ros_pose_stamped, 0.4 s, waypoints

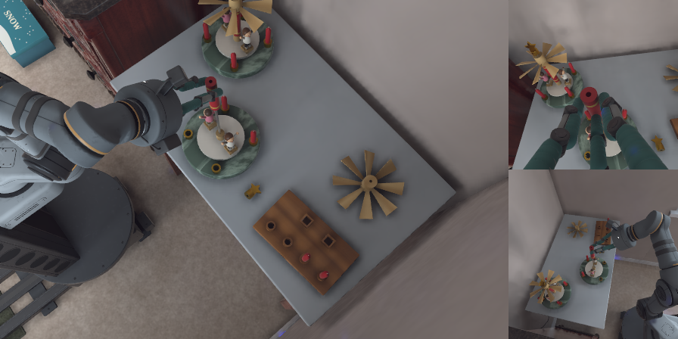R 509 -286 295, 75 13 -65, 46 -81 37, 26. Camera 323 -652 1051, 20 23 -95, 77 -63 0
pose: {position: {x: 0.5089, y: -0.2857, z: 0.2951}, orientation: {x: 0.857, y: 0.303, z: 0.412, w: 0.069}}
gripper: {position: 0.0255}

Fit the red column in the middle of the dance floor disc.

pose: {position: {x: 0.5087, y: -0.2854, z: 0.1977}, orientation: {x: 0.857, y: 0.303, z: 0.412, w: 0.069}}
gripper: {position: 0.0200}
